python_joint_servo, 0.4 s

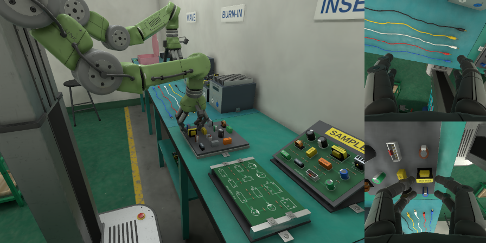R joints -20 -23 44 69 161 104 -12, 396 -20 854, 0 24 -97, -100 0 0, 40, tips 18 -28 146, 18 28 147, -18 28 147, -18 -28 147. L joints 23 -20 65 69 117 151 -166, 429 349 1016, -1 0 -100, 18 -98 0, 126, tips 18 74 147, 18 -74 147, -18 -74 147, -18 74 147. Torso joints 844. Base. Camera 165 -694 1227, 25 86 -44, 96 -29 -3
right.servo_j([-0.354, -0.398, 0.775, 1.201, 2.804, 1.808, -0.218])
right.gripper.move(0.040)
right.move_thumb(0.018, -0.028, 0.146)
right.move_index(0.018, 0.028, 0.147)
right.move_middle(-0.018, 0.028, 0.147)
right.move_ring(-0.018, -0.028, 0.147)
left.servo_j([0.405, -0.351, 1.132, 1.204, 2.044, 2.635, -2.891])
left.gripper.move(0.126)
left.move_thumb(0.018, 0.074, 0.147)
left.move_index(0.018, -0.074, 0.147)
left.move_middle(-0.018, -0.074, 0.147)
left.move_ring(-0.018, 0.074, 0.147)
torso.move(0.844)
base.move(0.000, 0.000, 0.000)

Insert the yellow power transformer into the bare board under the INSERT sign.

right.gripper.move(0.017)
right.move_thumb(0.018, -0.022, 0.146)
right.move_index(0.018, 0.020, 0.146)
right.move_middle(-0.018, 0.020, 0.146)
right.move_ring(-0.018, -0.020, 0.146)
